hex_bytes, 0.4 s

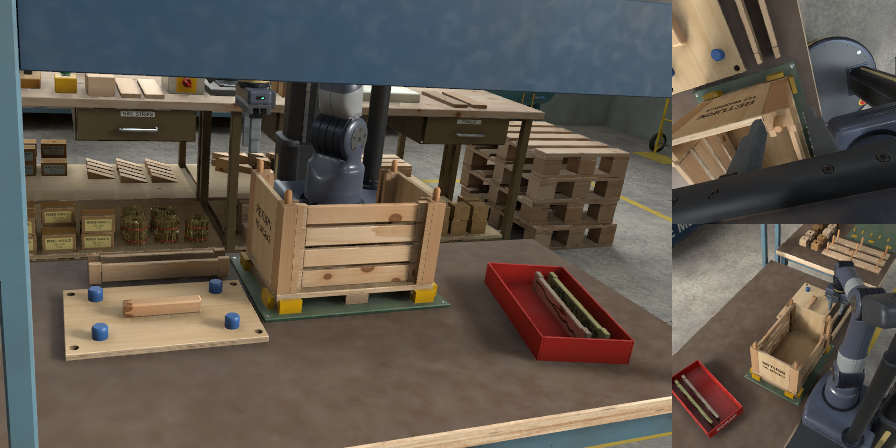R -141 366 1449, 1 100 0, -36 1 93, 42. Base. Camera 635, 3 34 94, 99 -10 0

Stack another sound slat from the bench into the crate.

BFC850A7E8008008009C7800800800
